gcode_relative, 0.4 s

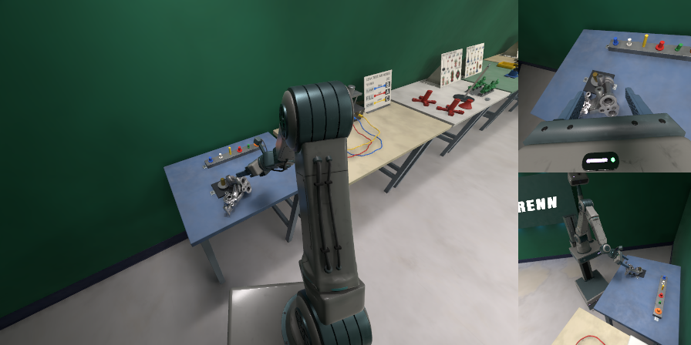R 597 160 960, 43 61 -66, 76 -64 -10, 76. Camera 5 144 1526, 71 -5 -70, -7 -100 0

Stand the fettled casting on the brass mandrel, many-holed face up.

G91 G1 X-5.5 Y-0.9 Z-25.6 A0.0 B-4.3 C3.5 S75.7
